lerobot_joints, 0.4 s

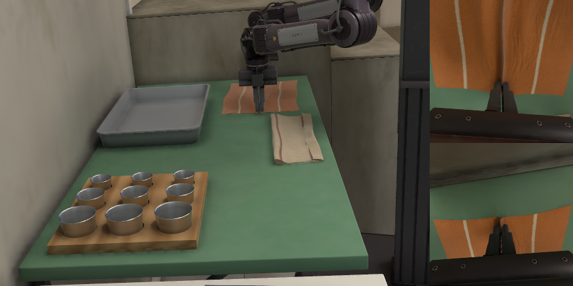R joints -8 -3 0 91 20 -83 58, 400 -237 14, 0 1 -100, -98 -19 0, 2. L joints -7 7 -29 93 -23 -83 -26, 342 58 14, -1 0 -100, -98 -20 0, 2. Torso joints 906. Base. Camera -81 1691 556, 31 -88 -36, -95 -30 -8
{"right_j1.pos": -8.1, "right_j2.pos": -2.8, "right_j3.pos": 0.3, "right_j4.pos": 91.4, "right_j5.pos": 20.2, "right_j6.pos": -82.7, "right_j7.pos": 58.5, "right_grip.pos": 2, "left_j1.pos": -7.2, "left_j2.pos": 7.3, "left_j3.pos": -28.9, "left_j4.pos": 93.0, "left_j5.pos": -23.4, "left_j6.pos": -82.7, "left_j7.pos": -25.8, "left_grip.pos": 2, "t1.pos": 905.5, "forward.pos": 0.0, "left.pos": 0.0, "turn_left.pos": 0.0}

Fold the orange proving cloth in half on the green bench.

{"right_j1.pos": -8.8, "right_j2.pos": -1.9, "right_j3.pos": -0.7, "right_j4.pos": 94.5, "right_j5.pos": 20.9, "right_j6.pos": -85.2, "right_j7.pos": 58.7, "right_grip.pos": 0, "left_j1.pos": -8.3, "left_j2.pos": 6.6, "left_j3.pos": -27.6, "left_j4.pos": 96.0, "left_j5.pos": -24.2, "left_j6.pos": -85.3, "left_j7.pos": -26.2, "left_grip.pos": 5, "t1.pos": 905.9, "forward.pos": -0.1, "left.pos": 0.1, "turn_left.pos": 0.0}
